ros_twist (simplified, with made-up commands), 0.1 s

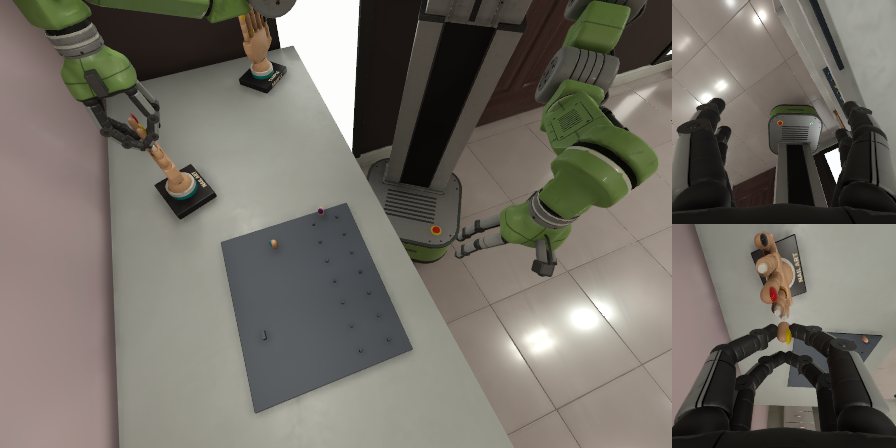R 554 -579 231, 14 10 -98, -63 78 -2, 9, tips 18 -13 146, 18 12 146, -18 6 146, -18 -4 146. L 562 106 101, 0 0 -100, 0 -100 0, 126, tips 18 74 147, 18 -74 147, -18 -74 147, -18 74 147. Base. Camera 861 -134 638, -47 -13 -87, -24 97 -1

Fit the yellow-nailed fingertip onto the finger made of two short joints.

right_twist: {linear: {x: 0.001, y: 0.002, z: -0.068}, angular: {x: -0.02, y: -0.03, z: -0.03}}
right_gripper: {position: 0.000}
right_thumb: {thumb_x: 0.000, thumb_y: 0.000, thumb_z: 0.000}
right_index: {index_x: 0.000, index_y: 0.000, index_z: 0.000}
right_middle: {middle_x: 0.000, middle_y: 0.000, middle_z: 0.000}
right_ring: {ring_x: 0.000, ring_y: 0.000, ring_z: 0.000}
left_twist: {linear: {x: 0.000, y: 0.000, z: 0.000}, angular: {x: 0.00, y: 0.00, z: 0.00}}
left_gripper: {position: 0.126}
left_thumb: {thumb_x: 0.000, thumb_y: 0.000, thumb_z: 0.000}
left_index: {index_x: 0.000, index_y: 0.000, index_z: 0.000}
left_middle: {middle_x: 0.000, middle_y: 0.000, middle_z: 0.000}
left_ring: {ring_x: 0.000, ring_y: 0.000, ring_z: 0.000}
cmd_vel: {linear: {x: 0.000, y: 0.000}, angular: {z: 0.00}}
